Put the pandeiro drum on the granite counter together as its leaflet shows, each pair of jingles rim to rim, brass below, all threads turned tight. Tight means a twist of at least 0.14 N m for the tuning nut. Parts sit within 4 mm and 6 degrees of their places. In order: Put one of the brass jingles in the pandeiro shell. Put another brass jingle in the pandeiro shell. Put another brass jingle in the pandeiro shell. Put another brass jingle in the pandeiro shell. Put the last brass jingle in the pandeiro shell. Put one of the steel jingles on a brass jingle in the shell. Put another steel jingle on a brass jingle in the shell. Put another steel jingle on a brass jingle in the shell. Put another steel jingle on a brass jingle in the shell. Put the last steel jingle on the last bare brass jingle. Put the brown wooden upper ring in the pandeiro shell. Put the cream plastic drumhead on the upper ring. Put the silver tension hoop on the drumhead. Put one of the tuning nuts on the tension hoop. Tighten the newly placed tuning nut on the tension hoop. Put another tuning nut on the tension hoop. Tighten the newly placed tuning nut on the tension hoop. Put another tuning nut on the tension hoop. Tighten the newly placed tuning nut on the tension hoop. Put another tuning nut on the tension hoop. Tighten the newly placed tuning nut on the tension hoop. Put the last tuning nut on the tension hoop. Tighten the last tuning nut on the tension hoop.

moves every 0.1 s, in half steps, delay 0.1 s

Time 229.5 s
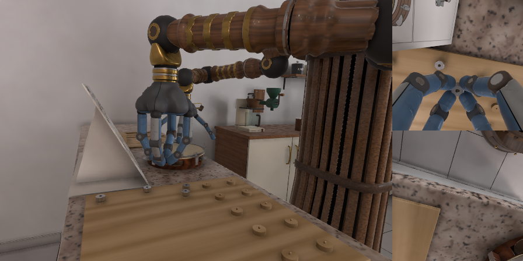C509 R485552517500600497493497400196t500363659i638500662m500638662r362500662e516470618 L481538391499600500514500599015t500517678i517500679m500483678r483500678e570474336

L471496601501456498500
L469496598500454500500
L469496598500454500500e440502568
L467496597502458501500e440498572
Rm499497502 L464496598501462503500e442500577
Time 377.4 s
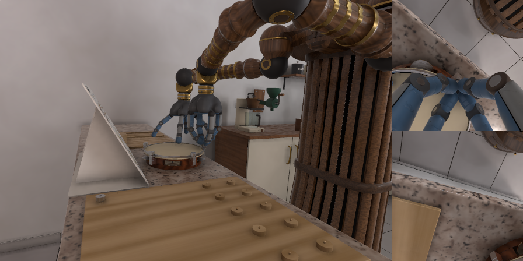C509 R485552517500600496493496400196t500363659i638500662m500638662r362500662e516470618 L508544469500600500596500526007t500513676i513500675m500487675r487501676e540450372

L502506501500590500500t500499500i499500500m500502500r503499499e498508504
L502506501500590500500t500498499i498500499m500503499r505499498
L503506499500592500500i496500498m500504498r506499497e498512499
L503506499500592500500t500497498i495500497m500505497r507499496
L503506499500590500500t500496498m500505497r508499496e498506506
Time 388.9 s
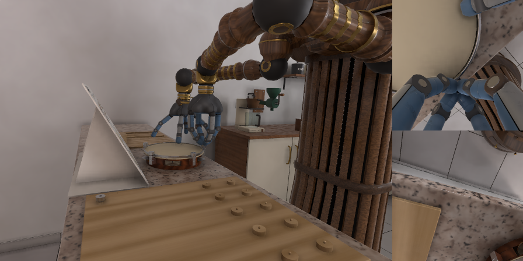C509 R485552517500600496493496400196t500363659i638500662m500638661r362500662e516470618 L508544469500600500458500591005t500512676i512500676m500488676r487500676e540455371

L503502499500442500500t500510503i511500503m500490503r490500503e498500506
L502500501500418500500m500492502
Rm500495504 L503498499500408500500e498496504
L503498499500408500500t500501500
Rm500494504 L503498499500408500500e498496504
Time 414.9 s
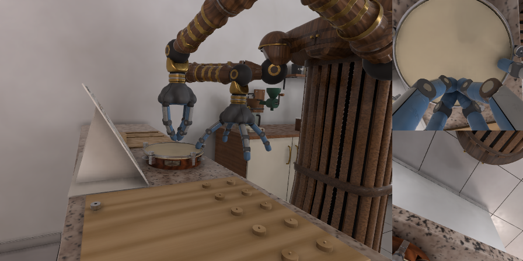C509 R537552467497600499514500401196t500363659i638500662m500638662r361500661e480472552 L483536455501600500552500585003t500510680i511499680m500488680r489499680e545435374

L495496602499446502500e466500583
L497496597500446500500e469502580
L497496582502446501500r506500496e479500569
L498496565501448503500e484498556
L500498546501458503500m501507496e489502541
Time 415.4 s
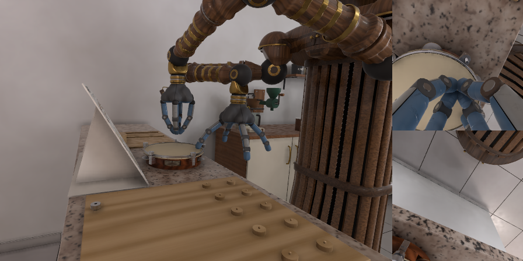C509 R537552467497600499515500401196t500363659i638500662m500638662r362500661e480472552 L481536481501600500502500600003t500511679i511500680m500488680r489499680e536434396

L501496529502470501500e494500528
L502498512502484501500i494500496e496502514
Rr502500501 L501498503m500506496
hold
L503498499500500500500
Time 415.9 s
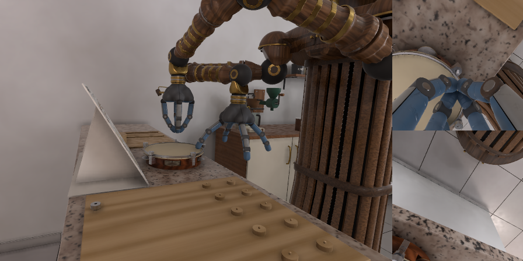C509 R537552467497600499515500401196t500363659i638500662m500638662r362500661e480472552 L481535487500600500483500598003t500511679i512500680m500488679r489499680e535433403

L503498499t500496498m500506497r506500497
L503498497500502500500t500497498i494500497r505500497
L503500488500512500500t500501499i499500498m500501498r500500498
L502500475500526500500t500509499i508500499m500492499r491500499
L504500456502540501500t500516501i514500500m500486500r486499500
Rr502499501 L507500438502550501500t500513500r486499500e513508445
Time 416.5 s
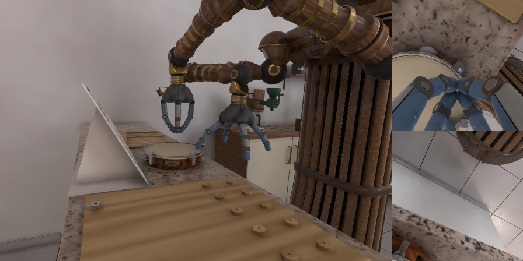C509 R537552467497600499515500401196t500363659i638500662m500638662r362500661e480472552 L481535484500600500493500600007t500513678i513500679m500487678r487500679e535434401

L509500419500554500500t500507500i509500501r491500501e520504434
L508500406500554500500i503500500m500497500r497500500e525508423
L508500397500554500500t500499500e530510417
L509500393500554500500m500501500r501501500e534512417
Rr502500501 L510500391500554500500e537512420
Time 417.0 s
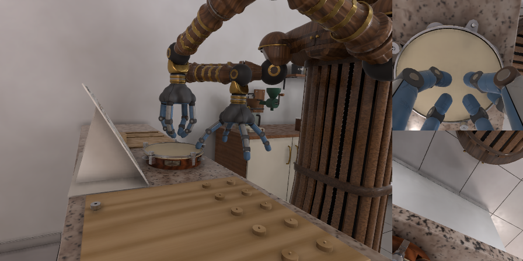C509 R537552467497600499515500401196t500363659i638500662m500638662r362500661e480472552 L483536462500600501543500590031t500526679i525500679m500475679r474499679e542435380

L509502393498552499500i499500500e538514423
L509502393498552499500e540516428
L509502393500554500500t500499500m500501500r501500500e544516430
L508500392500554500500i499500500e546518435
L508500392498554499500e546518439
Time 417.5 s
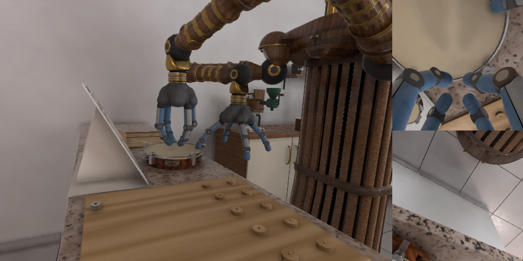C509 R537552467497600499515500401196t500363659i638500662m500638662r362500661e480472552 L485537431499600501582500557029t500524679i524500679m500476679r475500679e554437358

L509502395498554499500e544520443
L507502394500554500500e545518446
L502504394500554500500e542522453
L495504395498554499500e536526461
Rr502501501 L482506396497554501500e525530472
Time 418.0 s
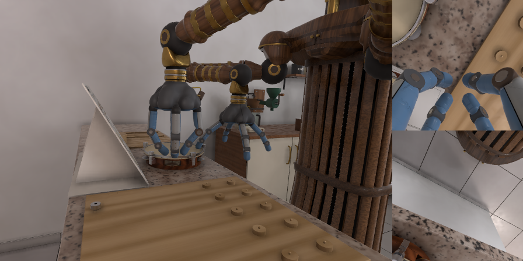C509 R537552467497600499514500401196t500363659i638500662m500638662r362500661e480472552 L486537401500600501600500507028t500524679i524500679m500476679r476500679e568441341

L470508400497554501500e513532480
L454512410498552499500e493538495
L438514423500552500500e474540510
L422518438499554502500e456546527
L412518451497554503500e440546544
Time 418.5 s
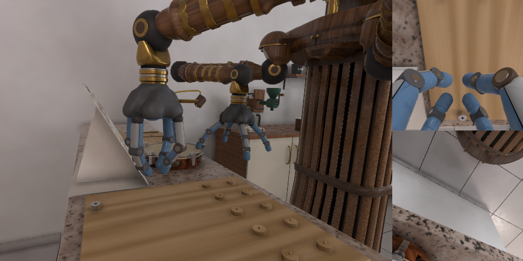C509 R537552467497600499514500401196t500363659i638500662m500638662r362500661e480472552 L475540375501600501590500457028t500524679i524500679m500476679r476500679e571451337

L406520459497554503500e430546557
L411516464497552503500e427542562
L437512475497542503500e445532552
L466506487497530503500e468520534
L487500499497516503500
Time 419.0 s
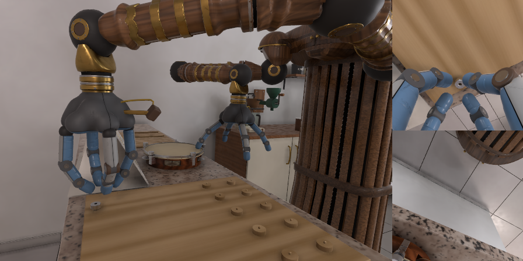C509 R537552467497600499514500401196t500363659i638500662m500638662r362500662e480472552 L452545362501600501559500419028t500524679i524500679m500476679r476500679e555462350

L497498503
L501500503499500502500
hold
L501500503
L498512504
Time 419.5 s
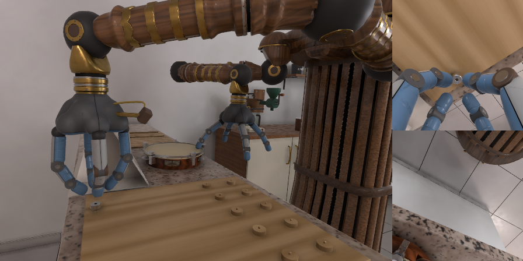C509 R537552467497600499514500401196t500363659i638500662m500638662r362500661e480472552 L450546362500600500553500415028t500524679i524500679m500476679r476500679e554462351

L498526504
L500532504
L501532503
L502526501
L502516501
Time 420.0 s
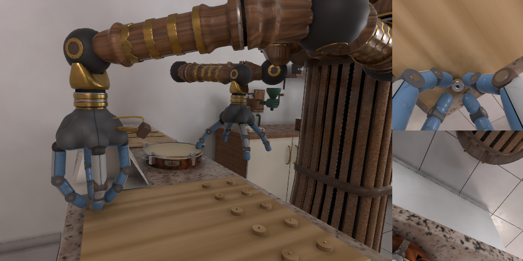C509 R537552467497600499514500401196t500363659i638500662m500638662r362500661e480472552 L450553362500600500553500415028t500524679i524500679m500476679r476500679e553467352

L502506501
hold
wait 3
L503498503
hold
hold
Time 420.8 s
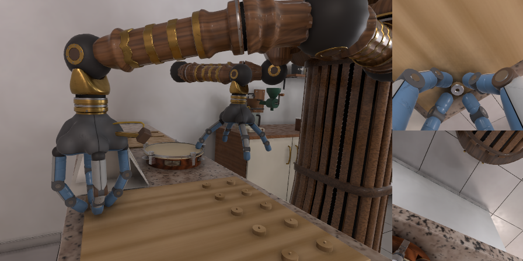C509 R537552467497600499514500401196t500363659i638500662m500638662r362500661e480472552 L450555362500600500553500415028t500524679i524500679m500476679r476500679e553468352

hold
Lt500496500i495500500m500506500r505500500
hold
Lt500495500i495500500m500506500r505500500
Lt500495500i494500500m500506499r505500500
Lt500495500i494500500m500506500r505500500
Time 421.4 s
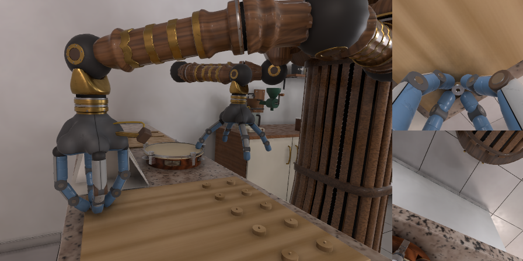C509 R537552467497600499514500401196t500363659i638500662m500638662r362500661e480472552 L450555363500600500553500415018t500519679i519500679m500482679r481500679e553468352

Lt500501500i497500500m500501500r506500500
Rr502500502 L502498501t500497498i495500497m500505497r504500497
Lt500494496i491500494m500510494r508500494
Rr502500502 L502492501t500493496i490500494m500510494r509500494e492496509
L502478501e494488508
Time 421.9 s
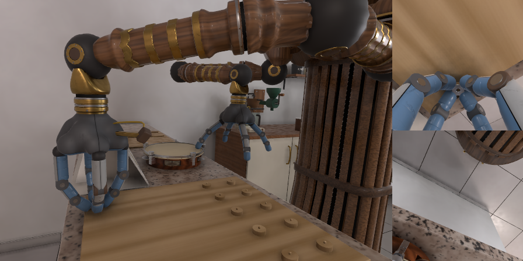C509 R537552467497600499514500401196t500363659i638500662m500638662r360500661e480473552 L450555363500600500553500415014t500518679i517500679m500484679r483500679e553468352

L509462504500494500500t500494497e500482500
Rr504500503 L518450508500482500500i491501495e508474491
L539448517500470500500e526466476
Rr504500503 L570462528500456500500e545464456
Rr505500503 L585468539500448500500e556460452
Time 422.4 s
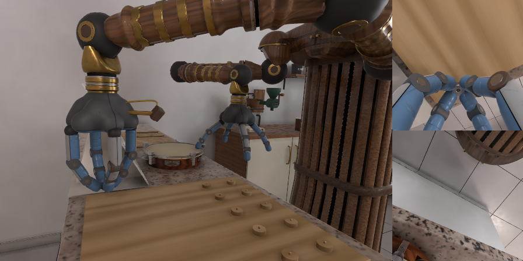C509 R537552467497600499514500401196t500363659i638500662m500638662r360500660e480472552 L456544366500600499567500426014t500518678i516500679m500484679r483500679e557460348

Rr505500503 L588470549503446499500e549460462
Rr506500503 L579478565503446497500e534468478
L563480580503446497500e516470494
Rr505500503 L546484594502446496500e495474511
L532488601501446498500e479480524
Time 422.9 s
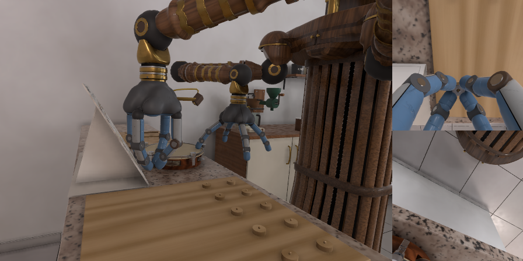C509 R537552467497600499514500401196t500363659i638500662m500638662r362500662e480472552 L477538383499600500595501470014t500518678i516500679m500484679r483501679e570448338

L522492605501446498500e468484534
L513494606503446499500e458486541
L506494607503446499500e453488547
L502494606501446498500e451490553
L504498606501446498500e451492557
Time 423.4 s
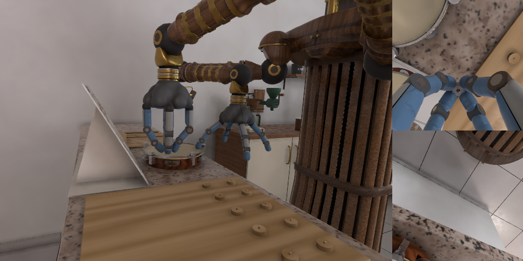C509 R537552467497600499514500401196t500363659i638500662m500638662r362500661e480472552 L481536412500600500598500522014t500518678i516500679m500484679r483501679e562441348

Rr504501503 L502496606502446501500e453492558
L502496606502446501500i492502496m501508496r509498496e454494561
L502496606500446500500e456494566
Rr505500503 L503496604500446500500e456494570
L503496604502446501500e460494572
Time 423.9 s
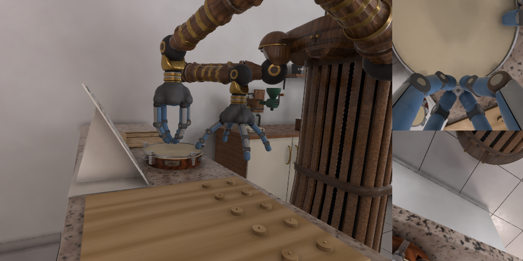C509 R537552467497600499514500401196t500363659i638500662m500638662r361500661e480472552 L481536442500600500573500568014t500518678i517500679m500484679r483500679e549437365

L501496603502446501500e461496575
L503496604500446500500e462498577
L501496603499448502500e466498579
L503498599501448503500e472500579
L503496589502446501500i491501495r509500495e478500571
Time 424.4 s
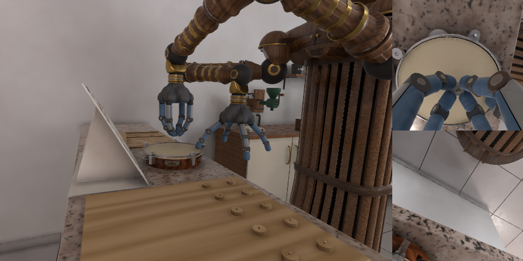C509 R537552467497600499515500401196t500363659i638500662m500638662r362501661e480472552 L481536471500600499529501596014t500518678i517500679m500484679r483500679e539435387

Rr505499503 L503496573502446501500e482500562
L503498554502452501500e488498547
L504498537502462501500
L502496520499476502500
L502498505499490502500
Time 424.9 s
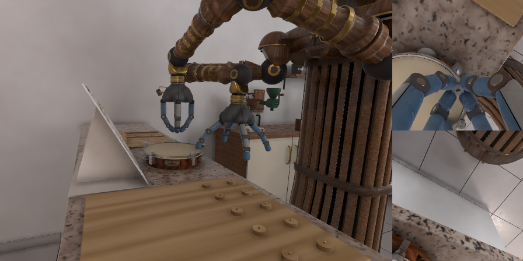C509 R537552467497600499515500401196t500363659i638500662m500638662r362500662e480472552 L481535487500600500485500599014t500518678i517500679m500484679r483500679e535434403

hold
Rr504499503
hold
hold
L499506502500490500500
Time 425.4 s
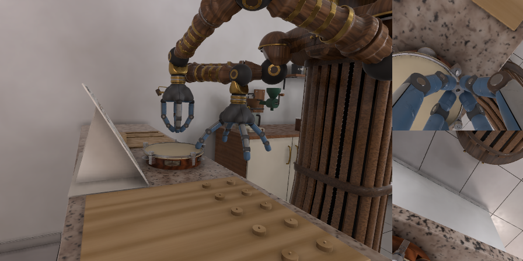C509 R537552467497600499515500401196t500363659i638500662m500638662r361500661e480472552 L481535488500600500483500598014t500518678i517500679m500484679r483500679e535433404

L494516504500482500500
L497522503500486500500
L500524500
Rr506499504 L503520499
L503512499
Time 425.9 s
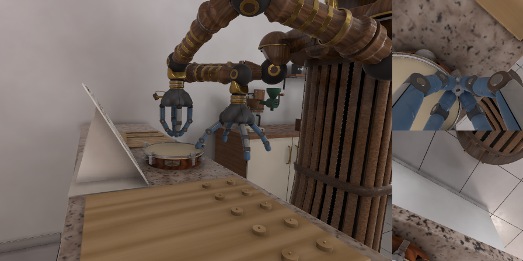C509 R537552467497600499515500401196t500363659i638500662m500638662r361500661e480472552 L479541488500600500473500596014t500518678i517500679m500484679r483500679e533436405

L503506499
L503508499
L503510499
L503512499e498506504
L504510502
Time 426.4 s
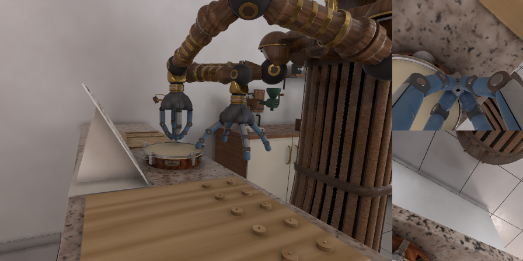C509 R537552467497600499515500401196t500363659i638500662m500638662r361500661e480472552 L479544488500600500473500596014t500518678i517500679m500484679r483500679e533438405

L504504502
Rr506500504
hold
hold
L504500502502544501500e490560474
L504500502502588501500e482616455
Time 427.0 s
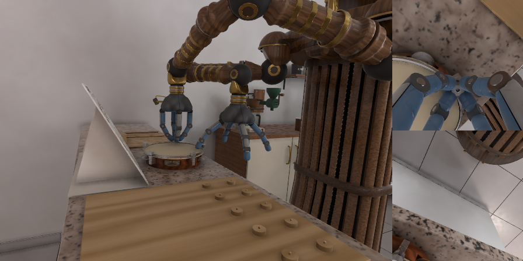C509 R537552467497600499515500401196t500363659i638500662m500638662r361500661e480472552 L479545488500600500473500596014t500517678i517500679m501484679r483500679e533438406

Rr507500504 L501500498500596500500i491501495r509502495e485616463
L501498498500594500500
L503500499500594500500
L503500499499592502500e500518500
Rr505499503 L501498498501592503500
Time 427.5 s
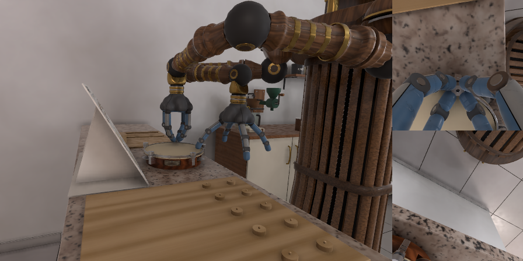C509 R537552467497600499514500401196t500363659i638500662m500638662r363500662e480472552 L480545488500600500557500582014t500517678i517500679m500484679r483500679e530459398

L503498499500592500500e499512502
L503496499500592500500r509499495
L503496499500592500500e497508501
L503496499500590500500
Rr504500503 L503498499500590500500e498506504
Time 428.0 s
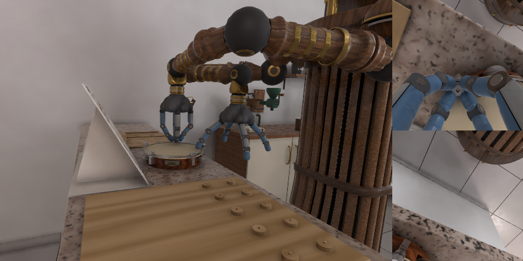C509 R537552467497600499515500401196t500363659i638500662m500638662r363500662e480472552 L480545489500600500600500506014t500517678i516500679m500484679r483501679e530462398

L503498499500592500500
Rr504500503 L501496498500592500500e499508502
L501496498500592500500
L503496499499592502500e499506502
L504496500502592501500
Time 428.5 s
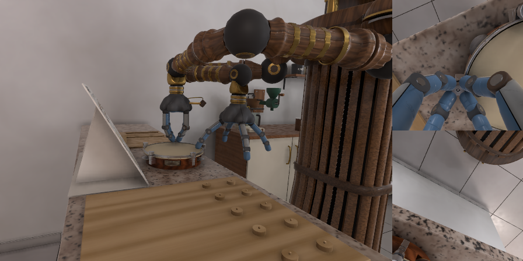C509 R537552467497600499515500401196t500363659i638500662m500638662r361500661e480472552 L479545488500600500568500426014t500517678i516500679m500484679r483501679e530464398

L503496499500592500500e499506502
Re502518516 L503496499499590502500
Rr506500504 L503498499499590502500e499504502
L503496499500592500500
L503496499500592500500i492501496m502509495r509498495e499502502
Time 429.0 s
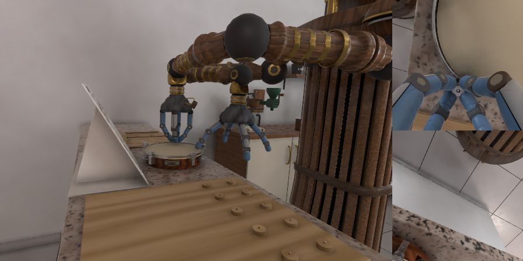C509 R537552467497600499515500401196t500363659i638500662m500638662r361500661e480472552 L480545488500600500485500401014t500517678i516500678m500484679r483501679e530465397

Re503518514 L504500500500592500500
L503496499502592501500e499504502
L503496499502592501500
L503496499500592500500e499504502
L503496499500592500500
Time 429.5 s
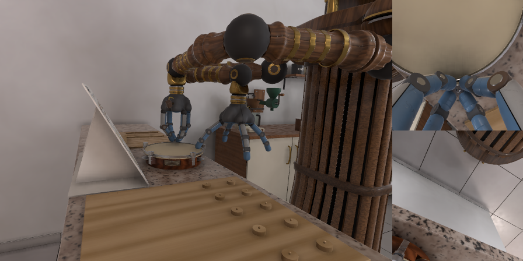C509 R537552467497600499514500401196t500363659i638500662m500638662r361500661e480473552 L479545488500600500413500450014t500517678i517500679m500484679r483500678e530466397

Rr506500504 L503498499501590503500e499504502
L503496499501590503500
L503496499500592500500e499504502
L503496499500592500500
L503496499500592500500e499504502
